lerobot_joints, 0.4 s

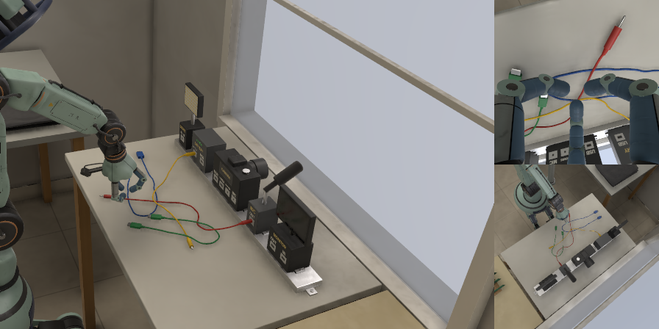R joints -14 -17 132 5 38 -44, 331 104 57, 21 16 -96, 55 79 26, 21, tips 0 -18 132, 16 9 132, -16 9 133. Torso joints 64. Base. Camera 25 -1316 1071, 37 77 -53, 92 -38 10
{"j1.pos": -14.3, "j2.pos": -17.3, "j3.pos": 131.8, "j4.pos": 4.8, "j5.pos": 38.3, "j6.pos": -44.4, "grip.pos": 15, "thumb_x.pos": 0.0, "thumb_y.pos": -17.8, "thumb_z.pos": 132.2, "index_x.pos": 16.3, "index_y.pos": 9.1, "index_z.pos": 132.5, "middle_x.pos": -16.1, "middle_y.pos": 9.2, "middle_z.pos": 132.7, "t1.pos": 63.6, "forward.pos": 0.0, "left.pos": 0.0, "turn_left.pos": 0.0}

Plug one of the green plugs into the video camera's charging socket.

{"j1.pos": -5.1, "j2.pos": -13.7, "j3.pos": 126.3, "j4.pos": 13.7, "j5.pos": 47.7, "j6.pos": -83.7, "grip.pos": 14, "thumb_x.pos": 0.0, "thumb_y.pos": -18.0, "thumb_z.pos": 132.6, "index_x.pos": 16.0, "index_y.pos": 9.1, "index_z.pos": 132.5, "middle_x.pos": -16.5, "middle_y.pos": 8.6, "middle_z.pos": 132.7, "t1.pos": 63.6, "forward.pos": -0.1, "left.pos": 0.0, "turn_left.pos": 0.0}
